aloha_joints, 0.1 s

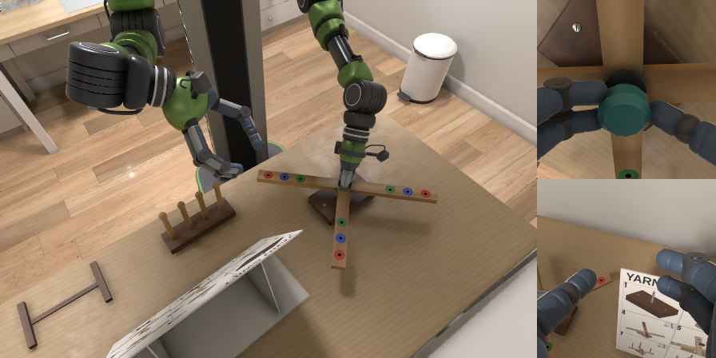R joints 10 21 98 68 -105 49, 663 -138 441, 64 51 -57, 62 -79 0, 47, tips 0 -33 146, 12 31 146, -12 32 147. L joints -4 6 75 28 -49 135, 547 148 95, 0 -1 -100, 80 -60 1, 27, tips 0 23 128, 12 -21 130, -12 -22 130. Torso joints 816. Base. Camera 1039 -211 874, -58 17 -80, 33 94 -4
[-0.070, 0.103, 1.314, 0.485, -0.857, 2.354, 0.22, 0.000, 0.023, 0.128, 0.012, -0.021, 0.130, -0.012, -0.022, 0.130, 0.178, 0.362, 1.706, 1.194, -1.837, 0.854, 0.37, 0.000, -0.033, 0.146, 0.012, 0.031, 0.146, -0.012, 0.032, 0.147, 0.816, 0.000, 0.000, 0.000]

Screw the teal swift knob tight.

[-0.032, 0.146, 1.260, 0.642, -1.033, 1.995, 0.10, 0.000, 0.018, 0.127, 0.012, -0.015, 0.128, -0.012, -0.017, 0.129, 0.178, 0.362, 1.705, 1.194, -1.837, 0.854, 0.37, 0.000, -0.032, 0.146, 0.012, 0.031, 0.146, -0.012, 0.032, 0.146, 0.816, 0.000, 0.000, 0.000]
